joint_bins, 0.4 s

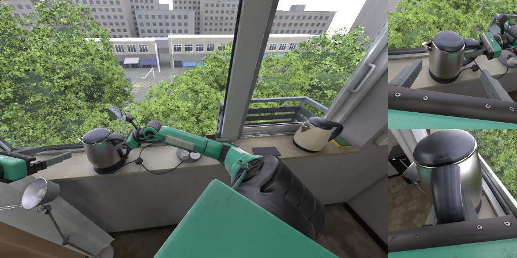R joints 33 43 -30 102 -118 44 -9, 706 -220 136, 70 57 -44, 63 -78 -2, 31. L joints 46 8 -23 98 -122 77 -20, 683 -21 266, 39 -80 -46, -90 -44 0, 110. Torso joints 712. Camera 111 -70 616, 49 -62 -61, -78 -62 0

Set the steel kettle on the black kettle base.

126 127 128 127 128 126 126 48 128 128 128 128 128 128 128 255 128
